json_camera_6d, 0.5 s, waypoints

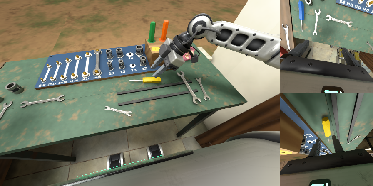R 66 -98 455, -53 48 70, 11 86 -50, 38. L -457 -4 213, 0 57 82, 98 -17 12, 110. Base. Head -12 55. Camera 388, 0 -57 -82
{"right": {"position": [0.066, -0.098, 0.455], "rotation": [0.839, 0.187, 0.511, 0.114, 0.858, -0.501], "gripper": 0.038}, "left": {"position": [-0.457, -0.004, 0.213], "rotation": [-0.208, -0.802, 0.560, 0.978, -0.171, 0.119], "gripper": 0.110}, "base": [0.000, 0.000, 0.000], "head": [-0.210, 0.961]}

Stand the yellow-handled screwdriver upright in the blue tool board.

{"right": {"position": [0.061, -0.090, 0.462], "rotation": [0.819, 0.306, 0.486, 0.032, 0.820, -0.571], "gripper": 0.038}, "left": {"position": [-0.457, -0.004, 0.213], "rotation": [-0.208, -0.802, 0.560, 0.978, -0.171, 0.119], "gripper": 0.110}, "base": [0.000, 0.000, 0.000], "head": [-0.209, 0.961]}
